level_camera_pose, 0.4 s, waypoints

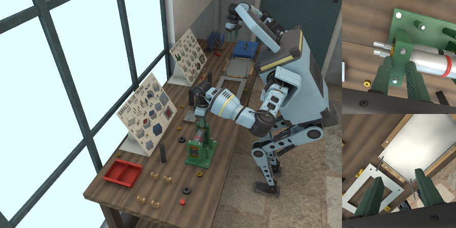R 384 828 1862, 0 100 0, 84 0 55, 50. L 100 932 1081, 1 100 0, -37 1 -93, 23. Base. Camera 1083, -4 62 78, 100 7 0
R596707715500600500584500555050 L525733520501600500463501407023 B500500500

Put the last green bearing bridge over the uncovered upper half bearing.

L525735520501600500464500407011
